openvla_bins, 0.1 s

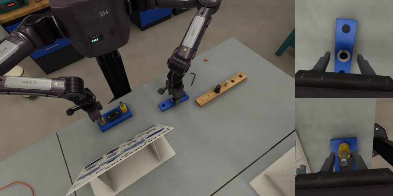R -253 103 870, 9 52 85, -50 -71 49, 45. L 151 1 941, 9 52 85, -45 -74 50, 69. Base. Camera 856, -9 -52 -85

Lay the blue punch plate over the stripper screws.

127 121 117 128 128 128 139 128 131 133 128 128 128 161 128 128 128
